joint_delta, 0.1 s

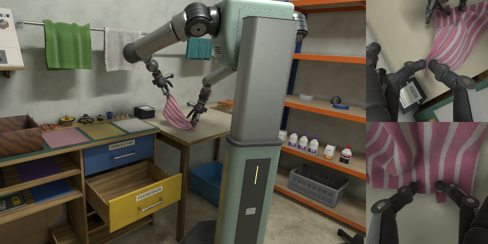R joints 60 -16 -119 14 -44 24 135, 588 68 782, -1 32 -95, 100 -1 -1, 26, tips 0 -22 145, 23 102 129, 0 21 147, -23 102 129. L joints 45 52 -49 84 -60 -2 86, 623 251 985, 32 -51 -80, -86 19 -47, 1, tips 0 11 144, 23 -78 145, 0 -8 145, -23 -78 145. Torso joints 886. Base. Camera -994 540 1286, 93 -23 -29, -23 -97 6

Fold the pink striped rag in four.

R499497476497513515519501t500501500i500500500m500499500r500500500 L500500500500500500500499t500495498i500499500m500507497r500500500 B500500500
